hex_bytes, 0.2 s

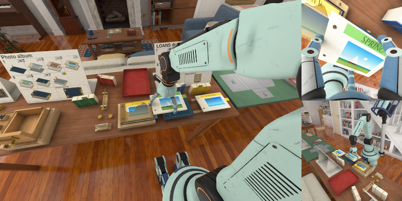R 76 471 321, -1 100 -1, 99 1 17, 141, tips 0 -79 147, 66 38 147, -69 38 147. Base. Head -10 55. Camera 1421, 0 82 57, 100 0 0

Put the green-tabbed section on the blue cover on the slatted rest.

7EEA178468008008001D6800800800800800800800800800800800800800800
